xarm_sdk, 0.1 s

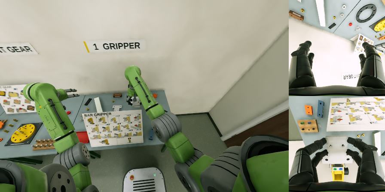R 546 16 1089, 2 0 -100, 0 100 0, 49, tips 18 -32 146, 18 33 146, -18 33 146, -18 -33 146. L 563 480 1160, 55 32 -77, -51 86 0, 126, tips 18 74 147, 18 -74 147, -18 -74 147, -18 74 147. Base. Camera 112 -5 1649, 65 -6 -76, -9 -100 0
right.set_servo_cartesian([546.3, 16.4, 1088.7, 179.9, 1.1, 179.7])
right.set_gripper_position(333)
right.move_thumb(18.2, -32.5, 146.0)
right.move_index(18.4, 33.0, 145.9)
right.move_middle(-18.4, 33.0, 146.0)
right.move_ring(-18.4, -32.5, 145.8)
left.set_servo_cartesian([563.4, 480.2, 1159.6, -180.0, 39.8, -149.5])
left.set_gripper_position(850)
left.move_thumb(18.4, 73.9, 146.6)
left.move_index(18.4, -74.0, 146.6)
left.move_middle(-18.4, -74.1, 146.6)
left.move_ring(-18.4, 74.0, 146.6)
base.move(0.0, 0.0, 0.0)

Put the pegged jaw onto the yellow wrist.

right.set_servo_cartesian([562.4, 16.2, 1089.0, 179.9, 1.2, 179.7])
right.set_gripper_position(230)
right.move_thumb(18.2, -9.4, 139.0)
right.move_index(18.4, -1.0, 133.9)
right.move_middle(-18.4, -1.0, 134.0)
right.move_ring(-18.4, 1.5, 133.8)
left.set_servo_cartesian([563.4, 480.0, 1159.7, -180.0, 39.8, -149.5])
left.move_thumb(18.4, 74.0, 146.6)
left.move_index(18.4, -74.1, 146.5)
left.move_ring(-18.4, 74.1, 146.5)
base.move(-0.1, 0.0, 0.0)
